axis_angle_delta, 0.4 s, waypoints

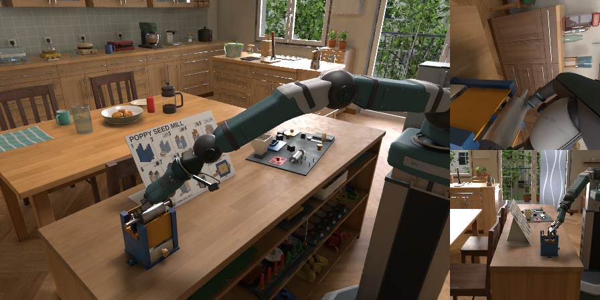R 686 -537 969, 0 -63 -78, 100 1 -1, 47, tips 16 6 126, 17 89 128, 6 46 62. Base. Camera 1091 104 1474, -68 -61 -42, -67 74 1

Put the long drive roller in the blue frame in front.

position: -0.1 0.0 -0.9; rotation: -0.67 -0.74 -0.04 0.5; gripper: 3.1; thumb: -0.1 2.0 -0.1; index: -0.1 -1.8 0.1; middle: 0.0 0.0 0.0
base: 0.0 0.0 0.0
